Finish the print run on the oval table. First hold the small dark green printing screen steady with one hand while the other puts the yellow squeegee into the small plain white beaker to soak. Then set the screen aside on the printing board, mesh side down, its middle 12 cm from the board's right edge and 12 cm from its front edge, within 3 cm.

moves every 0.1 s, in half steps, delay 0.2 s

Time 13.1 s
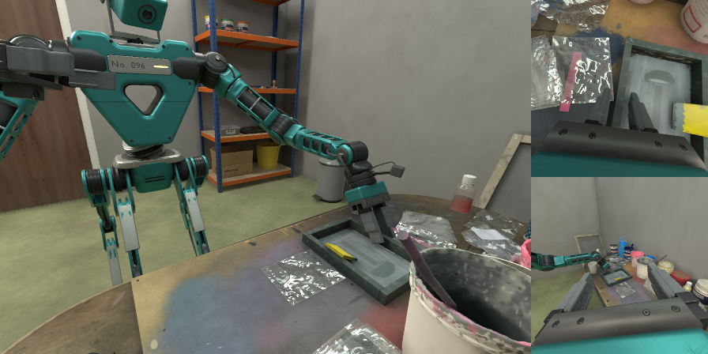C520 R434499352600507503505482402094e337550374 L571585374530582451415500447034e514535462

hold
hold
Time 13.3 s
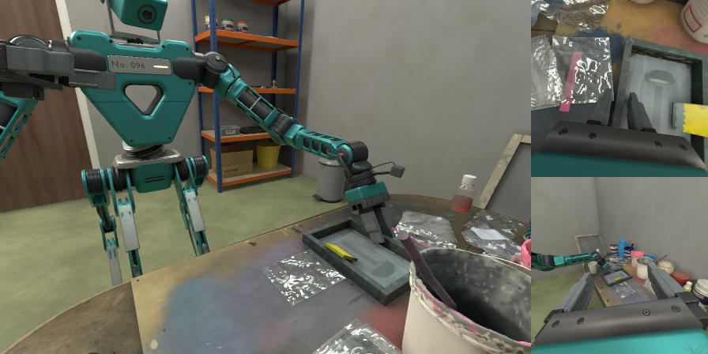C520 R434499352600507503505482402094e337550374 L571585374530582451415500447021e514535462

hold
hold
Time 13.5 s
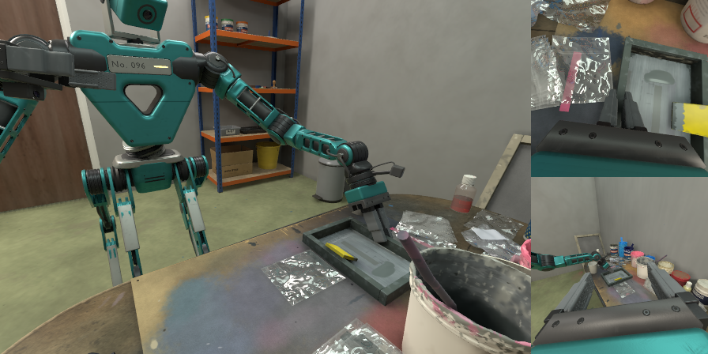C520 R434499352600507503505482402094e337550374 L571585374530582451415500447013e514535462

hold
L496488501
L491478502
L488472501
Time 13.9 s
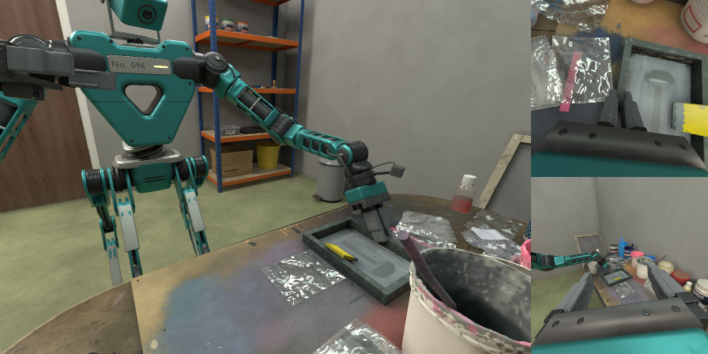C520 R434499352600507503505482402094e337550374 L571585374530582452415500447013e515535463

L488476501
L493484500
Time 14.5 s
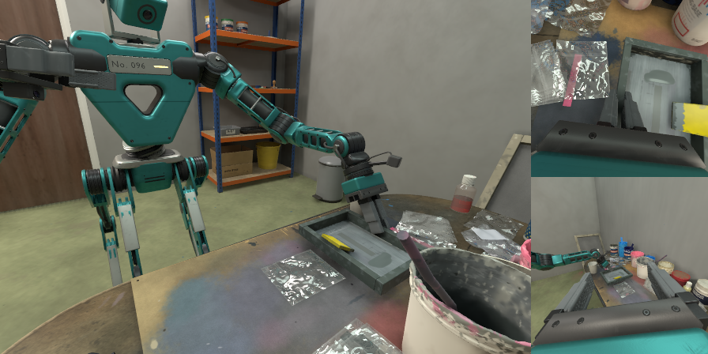C520 R434499352600507503505482402094e337550374 L569580375531582452415500447013e515535465

R522524509500496507500 L468498504
R538542514499494511500 L450500508
R552556518498492517500 L439500509
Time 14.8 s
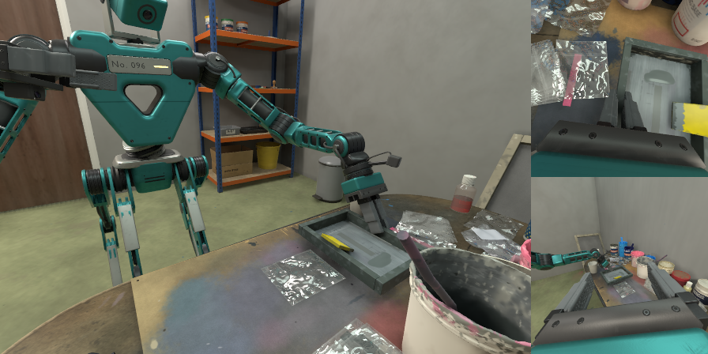C520 R436501353599509505506483402094e338550374 L565580375531582451415500447013e515536467

R563566523497490520500 L442506509
R568574526499488521500 L456510508498498501500
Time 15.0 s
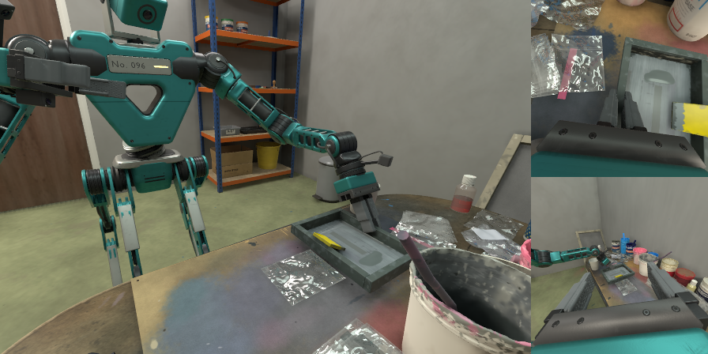C520 R441506354599513507509482402094e340551372 L560580376531582451415500447013e514537471

R571578527498486524500 L472518506
R571578527498486524500 L486520501e487514500
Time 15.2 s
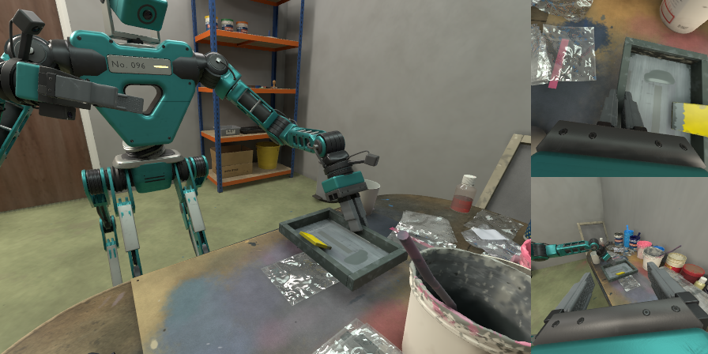C520 R448513357597521511515482403094e345551371 L555580377531582451415500447013e513539473

R571578527498488524500 L493518498
R572576528498488524460e566502495 L497514500
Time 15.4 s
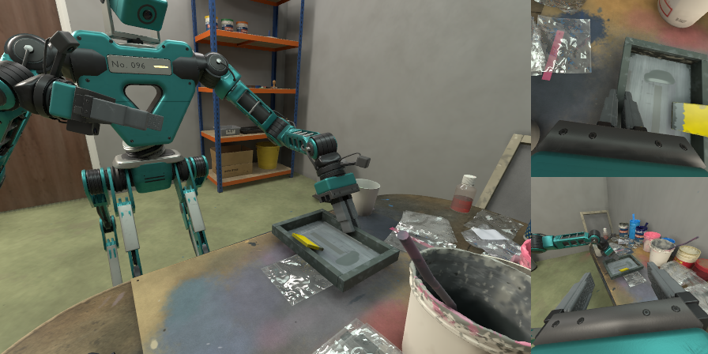C520 R456522360594530516522483404094e351551369 L552583377531582451416500446013e512540474

R575570528497488525460e574498494 L498508501
R577566529497486525460e578490490 L500502500500500500531
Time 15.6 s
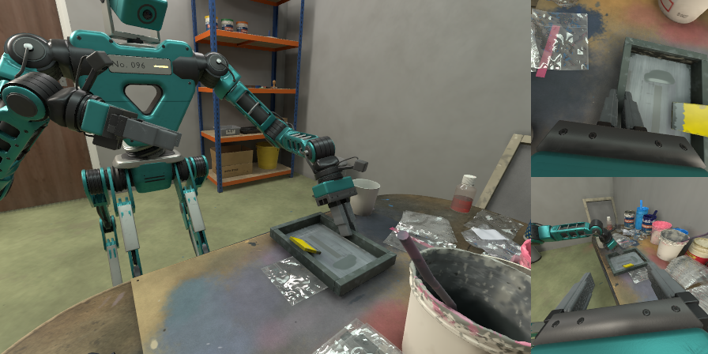C520 R464530363590538520527485405094e358551369 L552584377531582451416500446013e511541474

R579562528497486525460e586484490
R582560528498486527460
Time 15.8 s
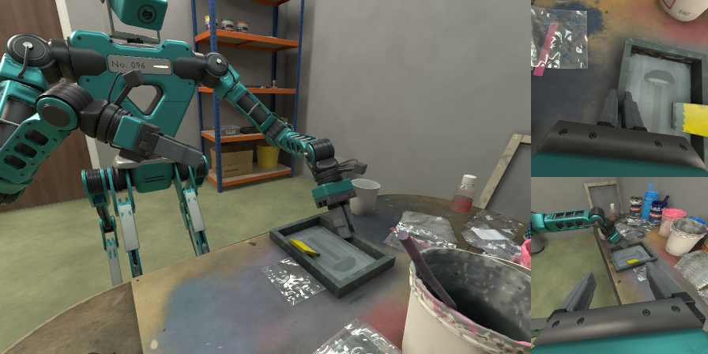C520 R472538366585547524534487407080e367550368 L552585377531582451416500446013e511541474

R583556530498486527467
R580554529498486527500
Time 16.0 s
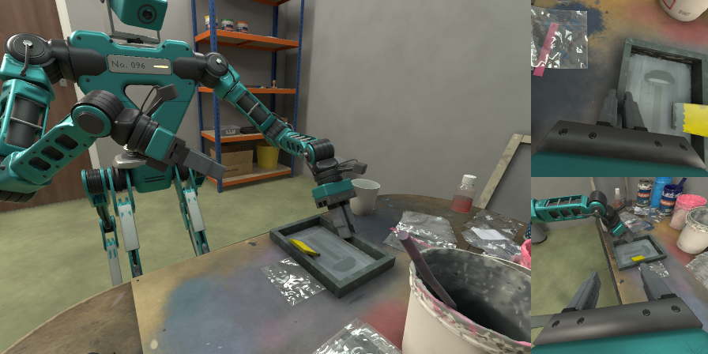C520 R481545369578555528540490409062e377548367 L552585377531582451416500446023e511541474

R577556529497486525500
R572558528497488522500
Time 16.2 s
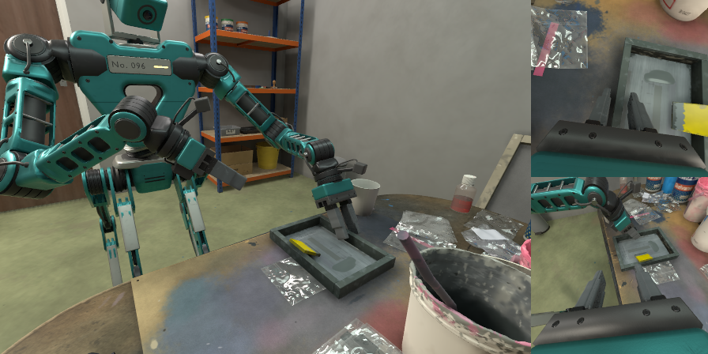C520 R490551373571563532546493412044e387544367 L552585377531582451416500446041e511541474

R558556523499492516500
R545550519500496510500
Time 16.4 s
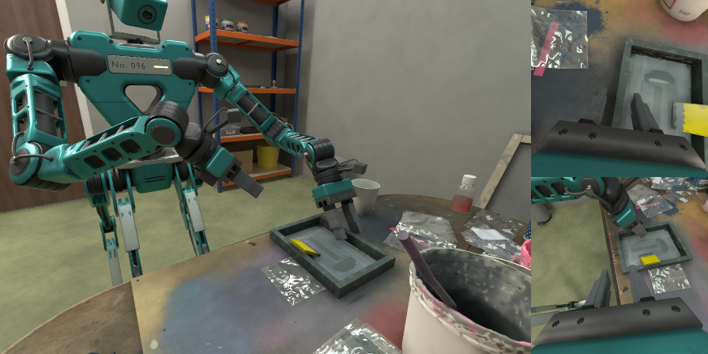C520 R499558376562570535551497414033e397539369 L552585377531582451416500446044e511541474

R530540513
R517528509498500501500
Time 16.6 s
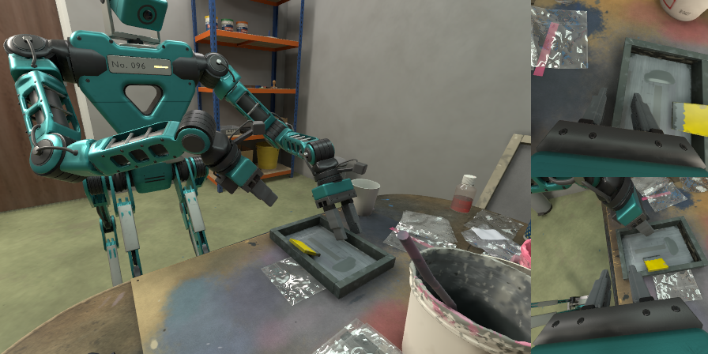C520 R504564378557573536554500416033e403536371 L552585377531582451416500446044e511541474

R507516502
R503504500
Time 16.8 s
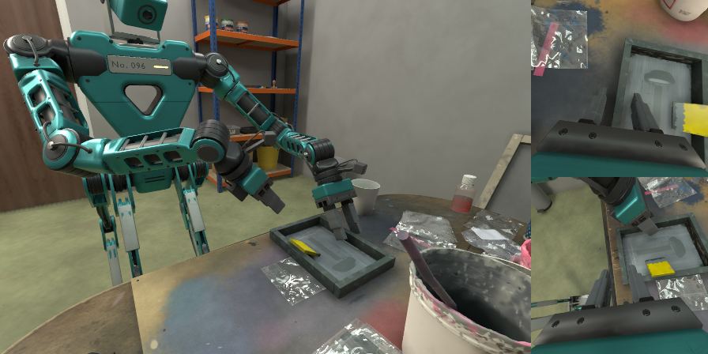C520 R507568380556574537554500416033e405536373 L552585377531582451416500446044e511541474

hold
hold
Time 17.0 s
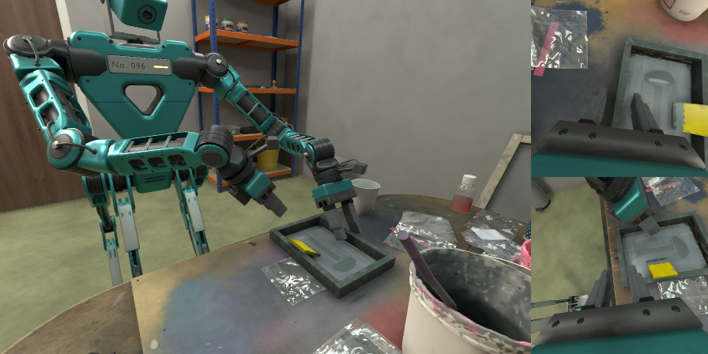C520 R508569380556575536554500416033e405536373 L552585377531582451416500446044e511541474

R504514502 L497486502
R511530504 L496470505
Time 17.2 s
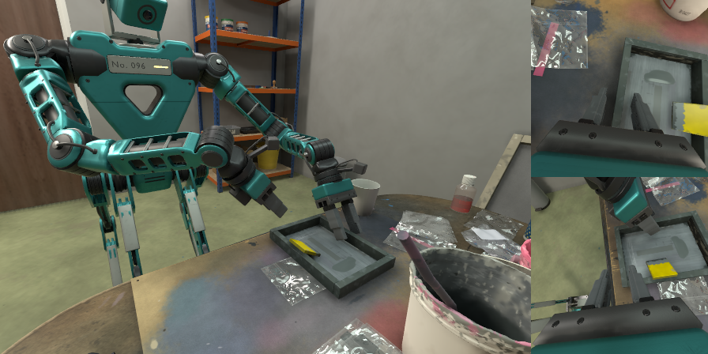C520 R508569380556574536554500416033e405536373 L552585377531582451416500446044e511541474

R516542508 L494458505503500500500
R519548508 L487454503508500504530
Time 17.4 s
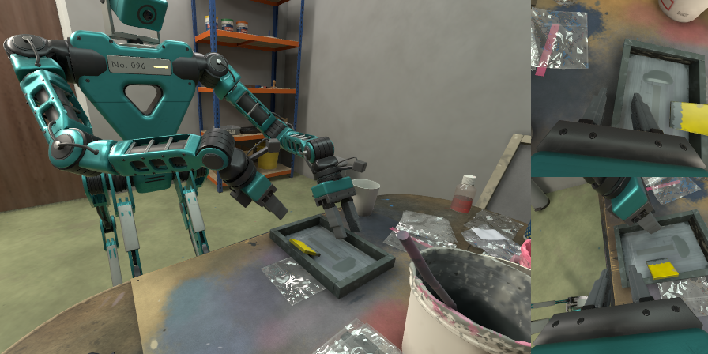C520 R509572381556574536554500416033e406536374 L551582378531582451416500446044e512541474

R517542509 L476466491514500509500
R513532507 L466482478521500514500
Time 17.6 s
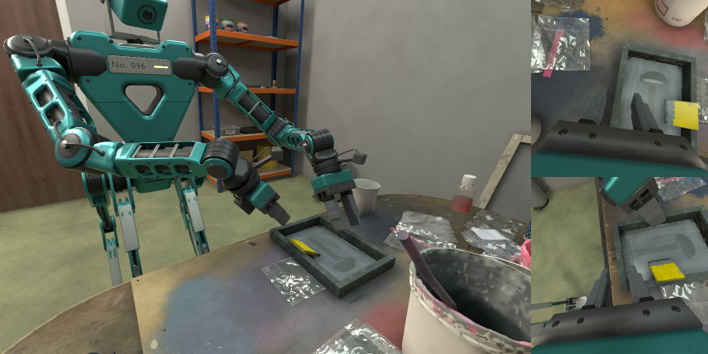C520 R512579382556575536554500416033e408536376 L549576378529584455416500446051e513539474

R511524504 L458492472525500516500
R508516504500500500467 L454494470526500518500
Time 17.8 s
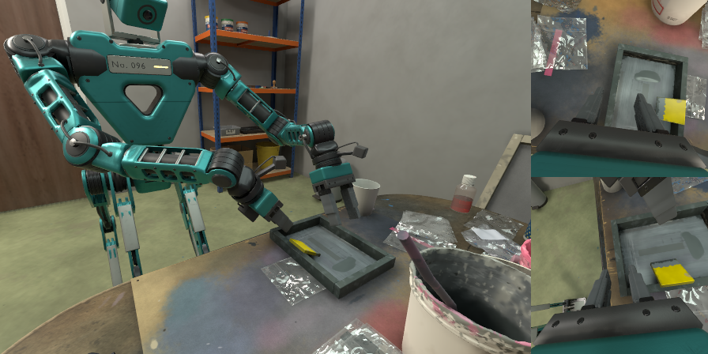C520 R513581382556574536554500416033e410535378 L546575376526588460416500446064e514538468

L454494470527500519500
R500502500 L457494470529500518500
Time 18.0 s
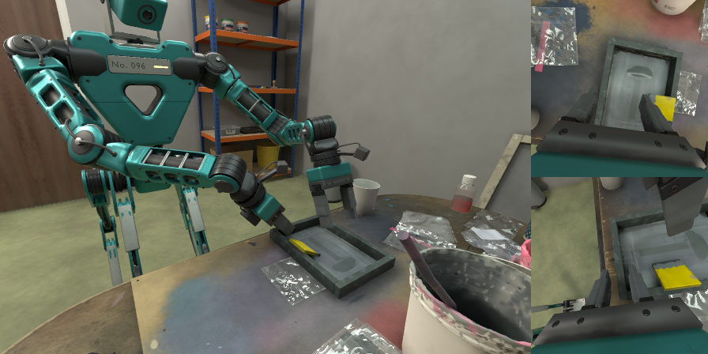C520 R514583383556574536554500416029e411534379 L540574372518594472416500446074e513536460

L454494470528500517500
L454494470528500517500
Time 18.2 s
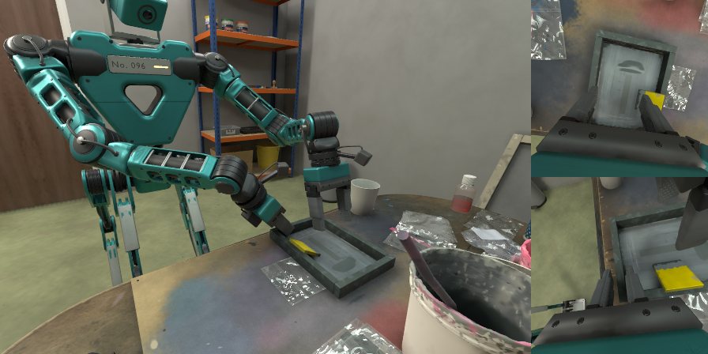C520 R514583383556574536554500416016e412534379 L537573369513597479416500446074e512534451

L455494471527500519500
L455492471526500518500e480454425
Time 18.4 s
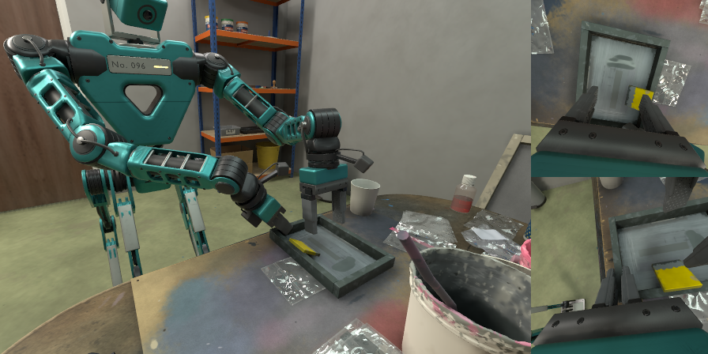C520 R514583383556574536554500416013e411534379 L531573366507599490416500446074e510531442

L465494477521500514500
L478494484514500509500
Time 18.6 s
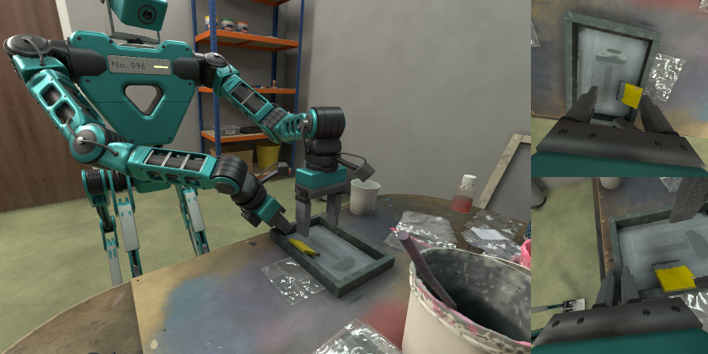C520 R514583383556574536554500416013e411534379 L526572363500600500416500446074e508526433

L487498493508500504500
hold
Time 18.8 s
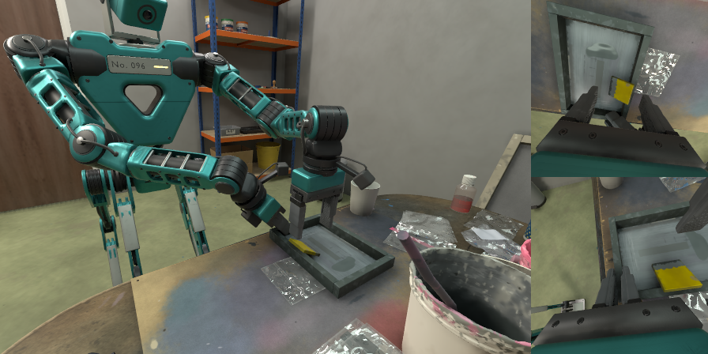C520 R514583383556574536554500416013e411534379 L523571361495600507416500446074e506522428

L500500500500500500500
hold
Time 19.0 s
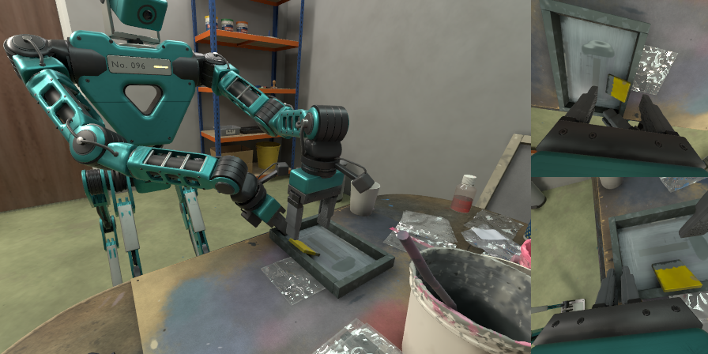C520 R514583383556574536554500416013e411535379 L523571361495600508416500446074e505522427

L500502500
L501518502
L501536504501500502500
L499550506
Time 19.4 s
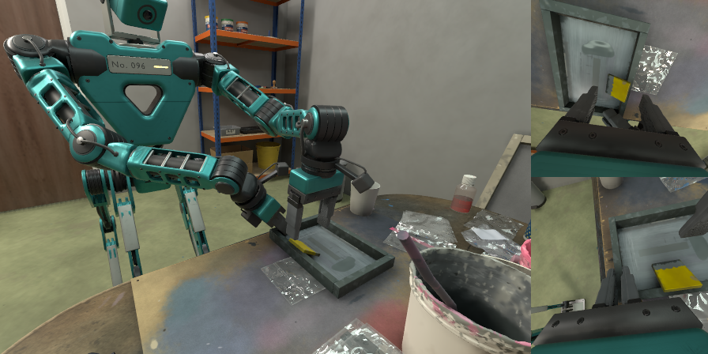C520 R514583383556574536554500416013e411535379 L523572361495600507416500446074e505522427

L500554503501500502500
L500550503
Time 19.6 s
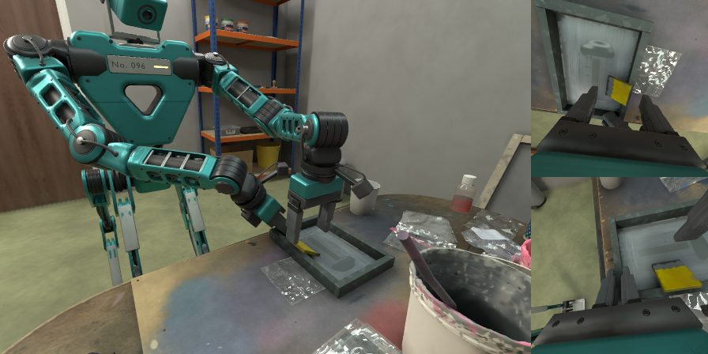C520 R514583383556574536554500416013e411535379 L523576361495600508416500446074e504524427

L498538501
L497524500
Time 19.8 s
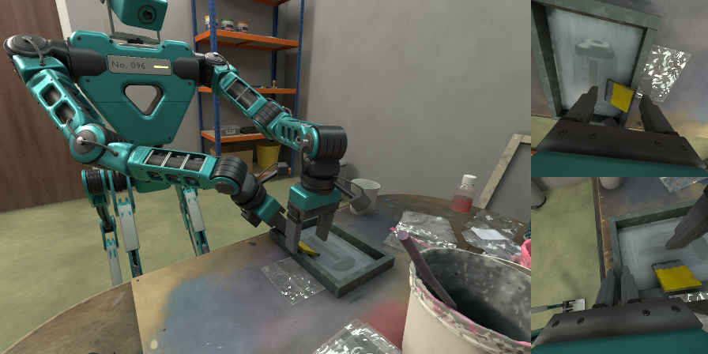C520 R514583383556574536554500416013e411535379 L523582362494599509416500446074e503525426

L494510495
L487504490
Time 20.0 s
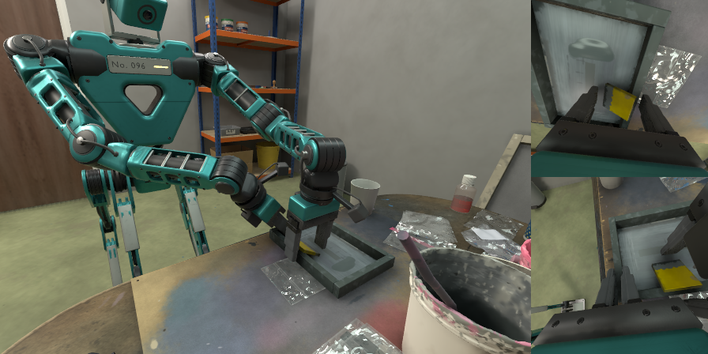C520 R514583383556574536554500416013e411535379 L523586362494599509416500446074e502525426

L478500484
L474500482
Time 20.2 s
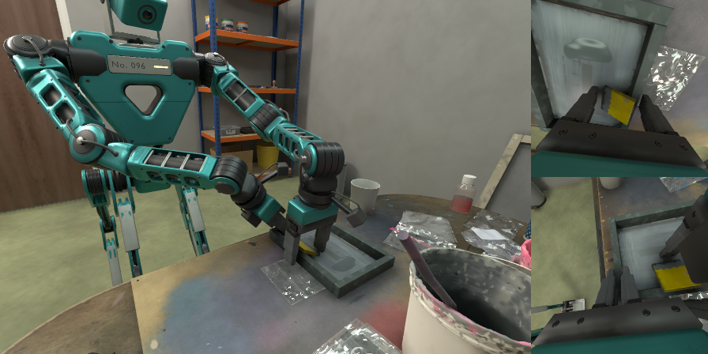C520 R514583383556574536554500416013e411535379 L522587361494599509416500446074e501525425

L474500482
L480498487e496492488
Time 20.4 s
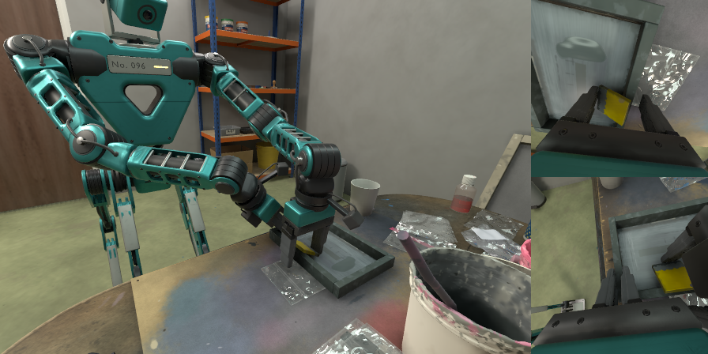C520 R514583383556574536554500416013e411535379 L519587359494599509416500446074e500525424

L490494493
L501480502
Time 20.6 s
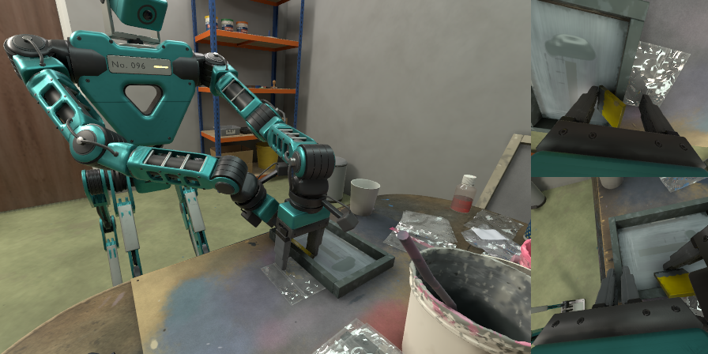C520 R514583383556574536554500416013e411534379 L517587357494599509416500446074e499524423

L513466510500500500460
L530464520500500500460
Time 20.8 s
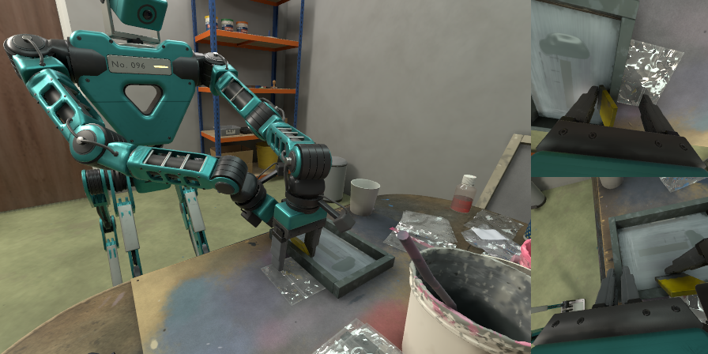C520 R514583383556574536554500416013e411534379 L516586357494599509416500446074e500524423

L538470524500500500460
L528482517500500500460
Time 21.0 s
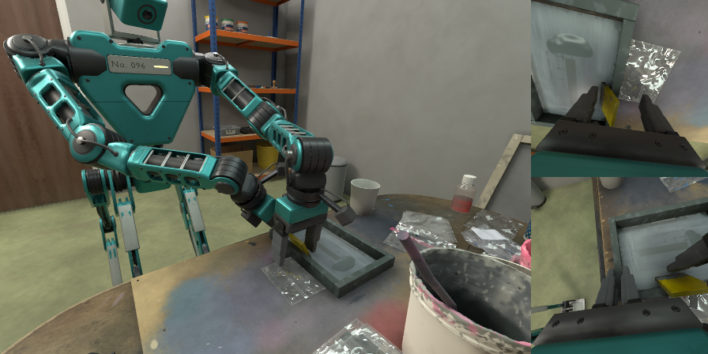C520 R514583383556574536554500416013e411534380 L518582359494599508416500446074e502523425

L509494506500500500460
L500500500501500502460
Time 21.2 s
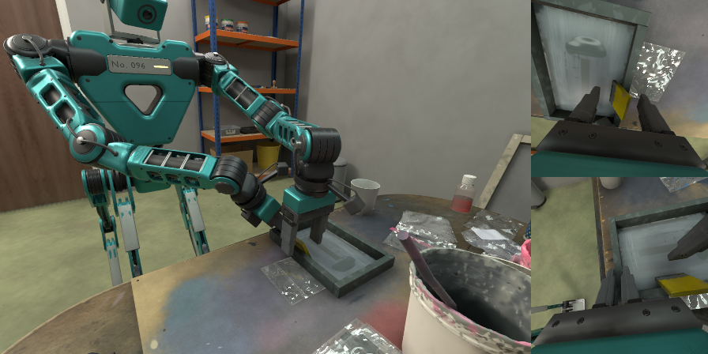C520 R514583383556574536554500416013e411534380 L522579361495600508416500446058e505522427

L500502500500500500460
L500502500500500500465
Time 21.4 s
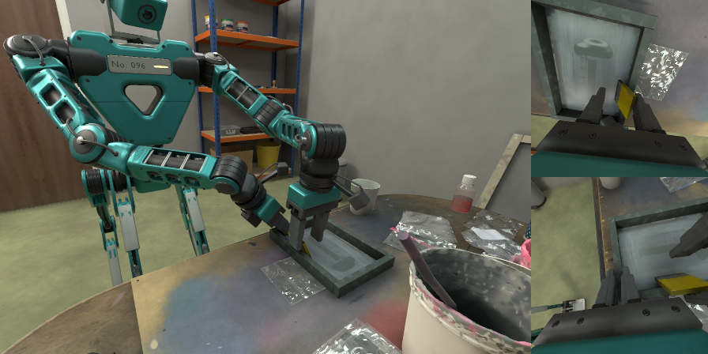C520 R514583383556574536554500416013e411534380 L523579361494599508416500446040e505522427

hold
hold
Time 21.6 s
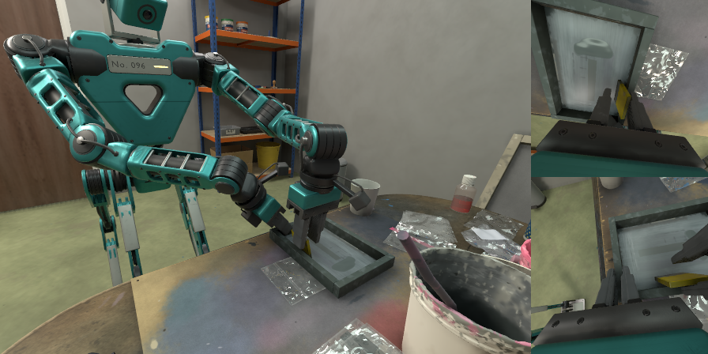C520 R514583383556574536554500416013e411534380 L522579361494599508416500446022e505522427

hold
hold
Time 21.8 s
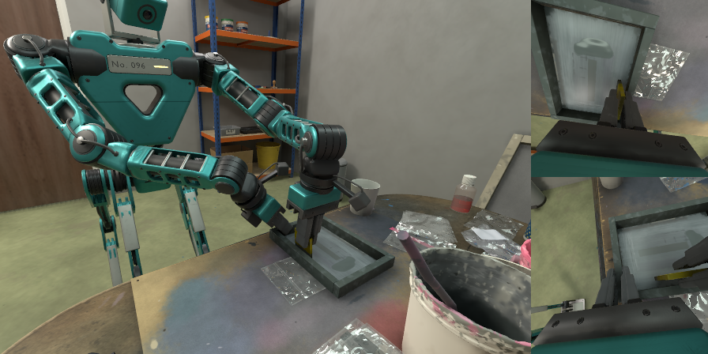C520 R514583383556574536554500416013e411534380 L523579361494599509416500446006e505522427

L501488502
L502474503
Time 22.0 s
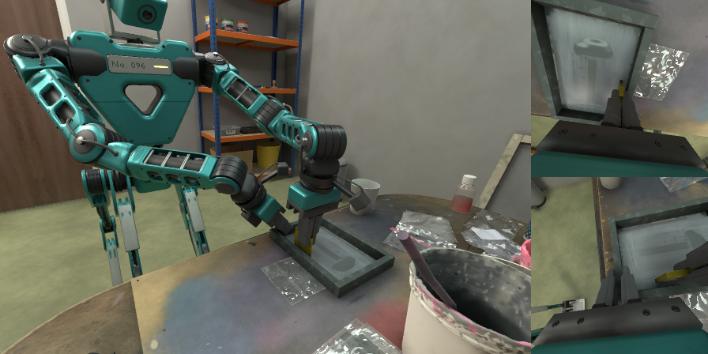C520 R514583383556574536554500416013e411534380 L523579361494599509416500446006e505522427

L505460504
L508452504
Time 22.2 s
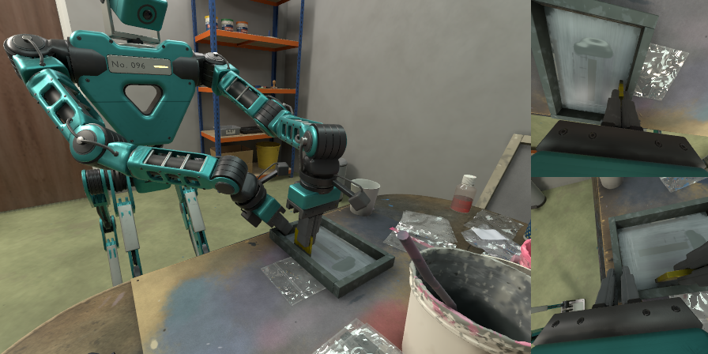C520 R514583383556574536554500416013e411534380 L523577362494599509416500446006e506522428

L505458504
L504470502
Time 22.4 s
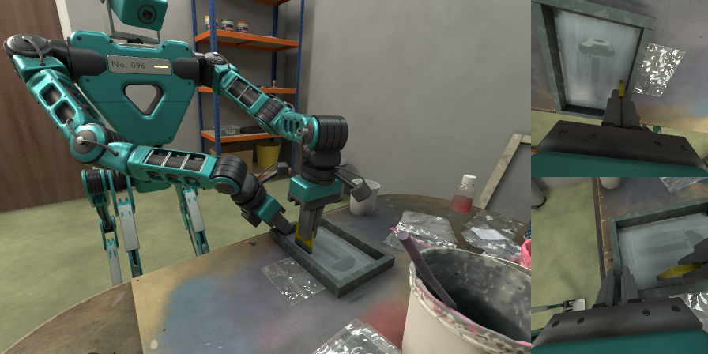C520 R514583383556574536554500416013e411534380 L523572362494599508416500446006e507520428

L504484502
L501494502
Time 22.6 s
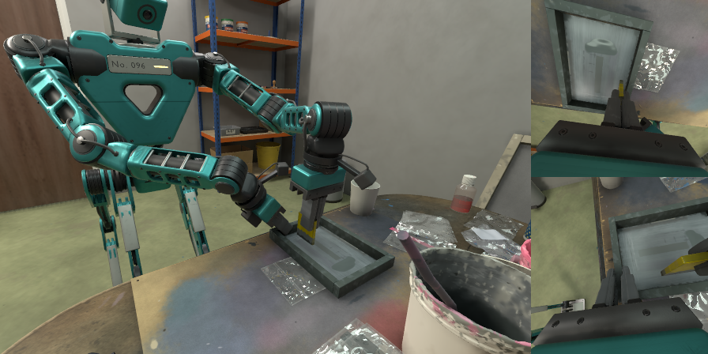C520 R514583383556574536554500416013e411534380 L524568362494599508416500446006e508519428

hold
hold
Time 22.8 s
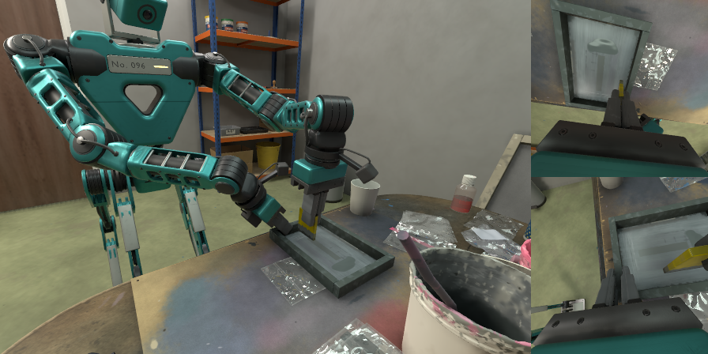C520 R514583383556574536554500416013e411534380 L524567363494599509416500446006e508519428

L509492508498500497500
L522484519492498493500
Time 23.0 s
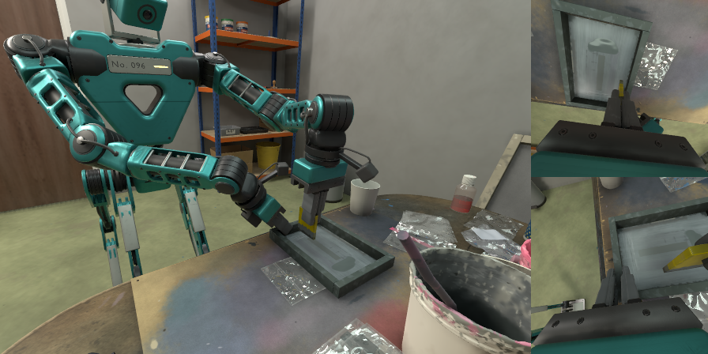C520 R514583383556574536554500416013e411534380 L524567363494599509416500446006e508519428

L537472532487494490500
L548462544483492488500
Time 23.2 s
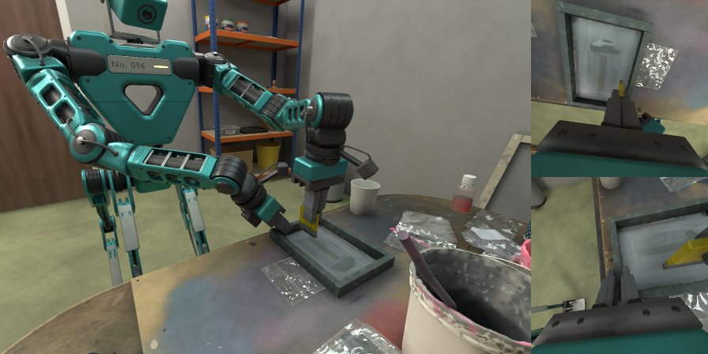C520 R514583383556574536554500416013e411534380 L526565364497600506416500445006e511519432

L557458555482492486500e538512579
L562460558482492483500
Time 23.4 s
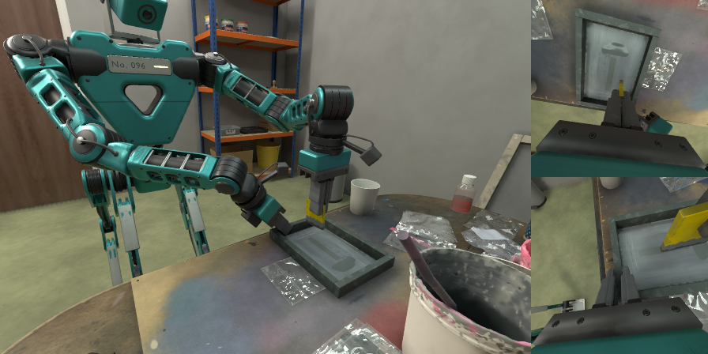C520 R514583383556574536554500416013e411534379 L532561369502600499418501443006e515521440

L565462561484490482500
L567466565485490484500
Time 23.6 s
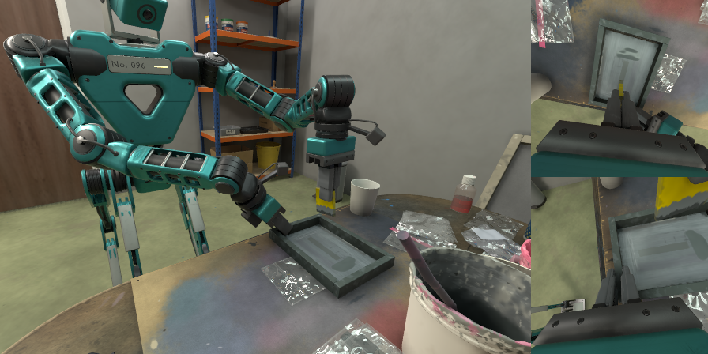C520 R514583383556574536554500416013e411534380 L538556375508599492420502440006e519522449

L565474566490490490500
L565480569496490495500
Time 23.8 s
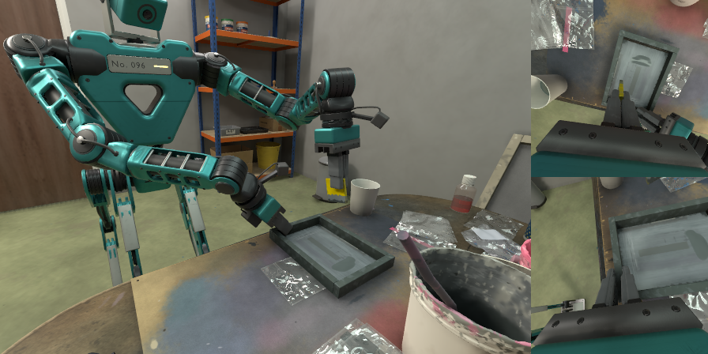C520 R514583383556574536554500416013e411534380 L546552383515598487423503437006e522521458

L563488570504490502500
L562494571510490510500
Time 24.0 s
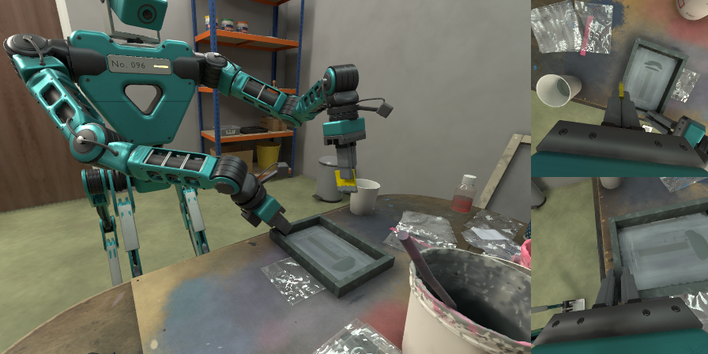C520 R514583383556574536554500416013e411534380 L553550390517597486425504434006e524519465

L559498571513490513500
L555504569511490514500
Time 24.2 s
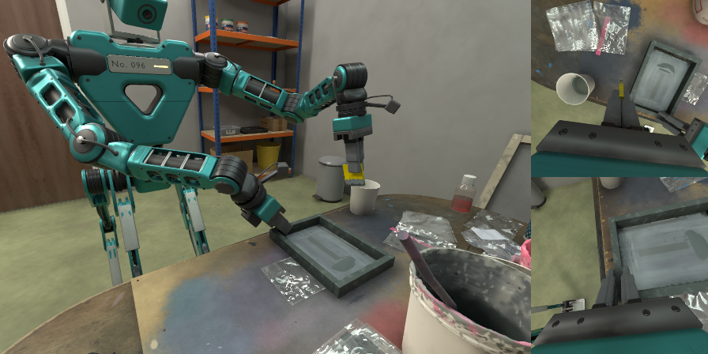C520 R514583383556574536554500416013e411534380 L560549398514598490428503431006e526517469

L550508562509492516500
L544508554508492514500
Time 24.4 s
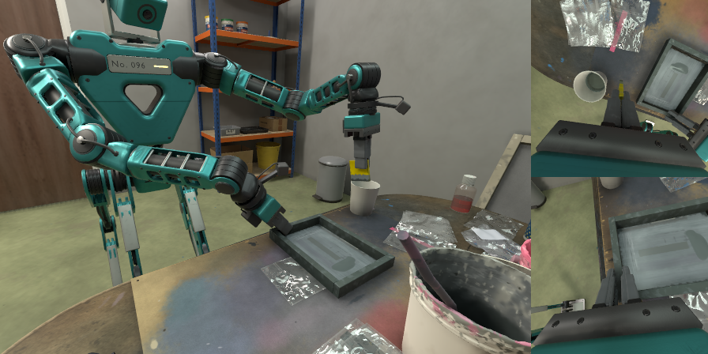C520 R514583383556574536554500416013e411534380 L566550406509599494430502429006e527515471

L533506540507494510500
L522504526505496506500
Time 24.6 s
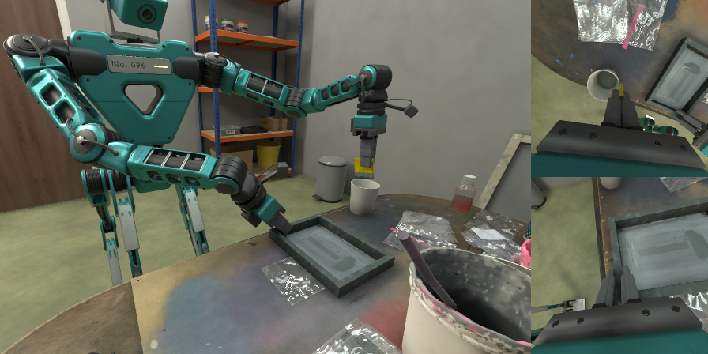C520 R514583383556574536554500416013e411534380 L572551413502600498433500426006e527513471

L511504514504498505500
hold
